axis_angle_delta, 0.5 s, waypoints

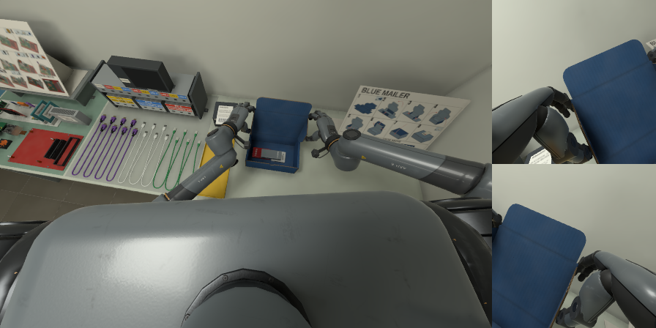R 483 -284 982, 48 23 -84, 88 -11 47, 67, tips 19 6 124, 27 89 125, 6 89 125, -16 89 121. L 533 -42 983, 37 -41 -83, -85 22 -48, 66, tips 20 -6 124, 27 -88 125, 6 -89 125, -16 -88 121. Base. Head -3 69. Camera 107 -3 1569, 36 -2 -93, -5 -100 0

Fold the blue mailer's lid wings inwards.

right position: -0.3 0.7 -0.2; rotation: 0.16 0.04 0.99 5.8; gripper: 6.5; thumb: -0.1 0.1 0.0; index: 0.1 0.1 0.0; middle: 0.0 0.0 0.0; ring: 0.0 0.0 0.0
left position: -0.6 -0.6 -0.1; rotation: -0.18 0.10 -0.98 6.3; gripper: 6.6; thumb: -0.2 -0.1 0.0; index: 0.0 -0.1 -0.1; middle: 0.0 0.0 0.0; ring: 0.0 0.1 0.0
base: 0.0 0.0 0.0
